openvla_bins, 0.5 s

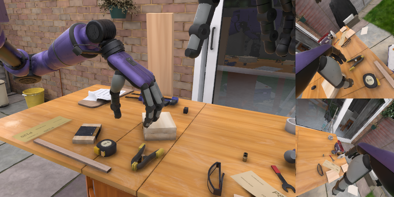R 186 -110 460, 0 94 33, 96 -10 28, 168, tips 26 -19 216, 37 182 218, 7 183 219, -22 184 213, -49 181 180. L -57 69 841, -5 93 36, -91 -19 37, 100, tips 26 -19 218, 37 -145 219, 7 -145 219, -22 -146 213, -48 -150 191. Camera 483, 1 -94 -33

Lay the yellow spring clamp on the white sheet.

128 128 128 128 128 128 255 128 128 128 128 128 128 128 128 128 128 128 128 128 128 128 152 179 93 128 140 132 152 128 128 128 128 128 128 128 128 128 128 128 128 128 128 128
